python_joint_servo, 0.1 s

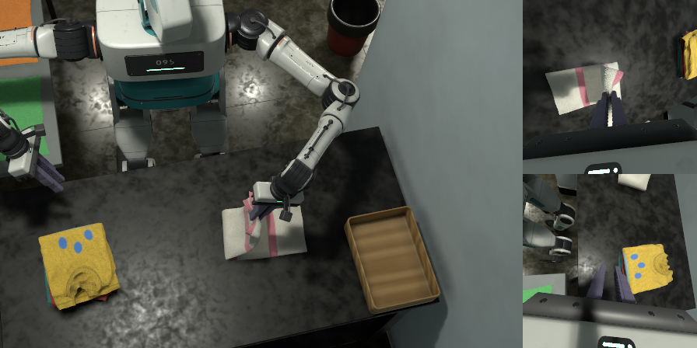R joints 127 94 -119 123 -73 75 -58, 372 -316 171, 21 41 -89, 98 -9 19, 21. L joints 80 48 -70 88 98 -91 40, 513 210 155, 0 -32 -95, -1 -95 32, 8. Torso joints 283. Base. Camera 1182 8 1882, -41 12 -90, 13 99 7
right.servo_j([2.216, 1.644, -2.070, 2.151, -1.265, 1.317, -1.014])
right.gripper.move(0.021)
left.servo_j([1.402, 0.836, -1.218, 1.535, 1.702, -1.585, 0.690])
left.gripper.move(0.008)
torso.move(0.283)
base.move(0.000, 0.000, 0.000)

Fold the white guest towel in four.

right.servo_j([2.218, 1.643, -2.069, 2.151, -1.265, 1.319, -1.012])
left.servo_j([1.344, 0.905, -1.186, 1.505, 1.752, -1.547, 0.582])
left.gripper.move(0.006)
